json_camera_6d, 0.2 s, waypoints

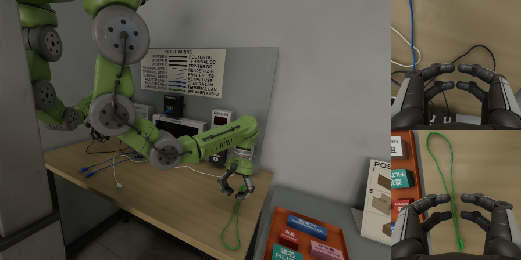R 141 242 700, -16 98 9, -87 -19 45, 16, tips 19 -16 130, 18 16 130, -18 15 130, -18 -15 130. L -550 68 1127, -5 95 32, -94 -15 30, 3, tips 19 10 131, 18 -9 130, -18 -10 130, -18 9 131. Base. Camera 1336, 6 -96 -28
{"right": {"position": [0.141, 0.242, 0.700], "rotation": [-0.463, 0.001, -0.887, -0.871, -0.186, 0.454], "gripper": 0.016, "thumb": [0.019, -0.016, 0.130], "index": [0.018, 0.016, 0.130], "middle": [-0.018, 0.015, 0.130], "ring": [-0.018, -0.015, 0.130]}, "left": {"position": [-0.550, 0.068, 1.127], "rotation": [-0.334, 0.287, -0.898, -0.941, -0.148, 0.303], "gripper": 0.003, "thumb": [0.019, 0.010, 0.131], "index": [0.018, -0.009, 0.130], "middle": [-0.018, -0.010, 0.130], "ring": [-0.018, 0.009, 0.131]}, "base": [0.000, 0.000, 0.000]}

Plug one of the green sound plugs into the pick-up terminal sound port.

{"right": {"position": [0.118, 0.263, 0.655], "rotation": [-0.451, -0.062, -0.890, -0.871, -0.186, 0.454], "gripper": 0.016, "thumb": [0.019, -0.016, 0.130], "index": [0.018, 0.016, 0.130], "middle": [-0.018, 0.016, 0.130], "ring": [-0.018, -0.016, 0.130]}, "left": {"position": [-0.550, 0.068, 1.128], "rotation": [-0.335, 0.289, -0.897, -0.941, -0.150, 0.303], "gripper": 0.003, "thumb": [0.019, 0.010, 0.130], "index": [0.018, -0.010, 0.131], "middle": [-0.018, -0.009, 0.131], "ring": [-0.018, 0.009, 0.130]}, "base": [0.000, 0.000, 0.001]}
